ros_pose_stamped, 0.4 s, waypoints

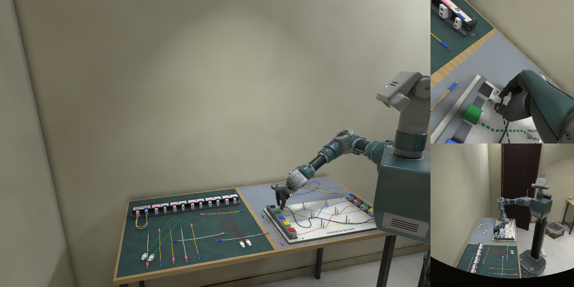R 514 -236 40, 2 -3 -100, 75 -66 3, 2, tips 15 36 124, 16 60 126, 7 45 63, -10 42 56, -22 42 51. Base. Camera 89 929 745, 55 -78 -29, -82 -57 -2
pose: {position: {x: 0.5139, y: -0.2362, z: 0.0399}, orientation: {x: 0.910, y: 0.415, z: 0.003, w: 0.015}}
gripper: {position: 0.0019}
thumb: {thumb_x: 0.0154, thumb_y: 0.0356, thumb_z: 0.1242}
index: {index_x: 0.0156, index_y: 0.0597, index_z: 0.1257}
middle: {middle_x: 0.0067, middle_y: 0.0453, middle_z: 0.0627}
ring: {ring_x: -0.0105, ring_y: 0.0425, ring_z: 0.0560}
little: {little_x: -0.0220, little_y: 0.0420, little_z: 0.0510}
base: {forward: 0.0000, left: 0.0000, turn_left: 0.000}

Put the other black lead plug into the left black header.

pose: {position: {x: 0.5189, y: -0.2312, z: 0.0396}, orientation: {x: 0.919, y: 0.394, z: 0.002, w: 0.015}}
gripper: {position: 0.0000}
thumb: {thumb_x: 0.0171, thumb_y: 0.0545, thumb_z: 0.1172}
index: {index_x: 0.0194, index_y: 0.0393, index_z: 0.1179}
middle: {middle_x: 0.0066, middle_y: 0.0444, middle_z: 0.0631}
ring: {ring_x: -0.0102, ring_y: 0.0423, ring_z: 0.0562}
little: {little_x: -0.0213, little_y: 0.0411, little_z: 0.0516}
